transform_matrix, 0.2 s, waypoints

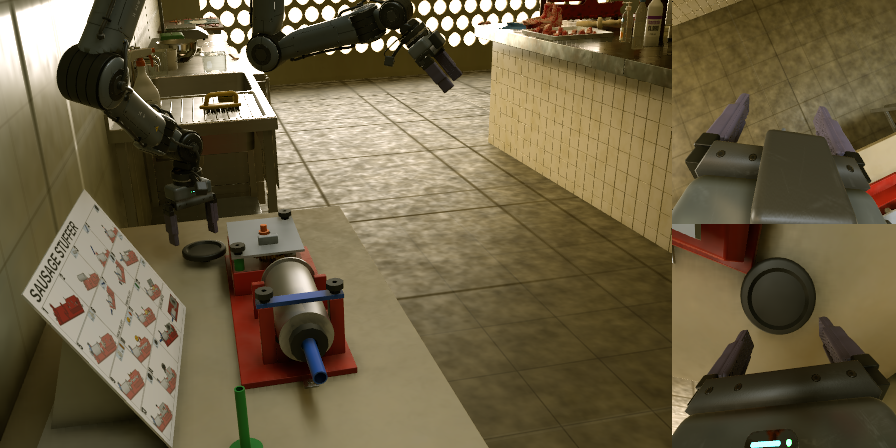R -51 -128 56, 0 0 -100, -48 -88 0, 93. L 466 275 347, 64 6 -77, -3 -99 -10, 94. Base. Camera 748 -1402 643, -31 88 -37, 95 32 -4
right matrix: 0.876 -0.482 0.004 -0.051 -0.482 -0.876 -0.002 -0.128 0.004 -0.001 -1.000 0.056; gripper: 0.093
left matrix: 0.768 -0.031 0.640 0.466 -0.087 -0.995 0.056 0.275 0.635 -0.099 -0.766 0.347; gripper: 0.094
base: 0.000 0.000 0.000

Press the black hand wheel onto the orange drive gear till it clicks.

right matrix: 0.885 -0.465 0.004 -0.052 -0.465 -0.885 -0.001 -0.126 0.004 -0.001 -1.000 0.035
left matrix: 0.767 -0.031 0.640 0.466 -0.087 -0.995 0.057 0.275 0.635 -0.099 -0.766 0.347
